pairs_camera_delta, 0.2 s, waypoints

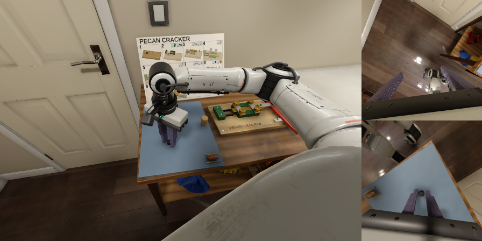R -44 79 511, 0 70 72, -85 -38 37, 28. L -440 184 173, 0 69 72, 66 -54 52, 128. Base. Head -29 46. Camera 443, 0 -70 -72

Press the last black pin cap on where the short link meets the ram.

R: position x=+0 y=+0 z=+0 grip=-21 | base forward=+0 left=+0 turn_left=+0.0
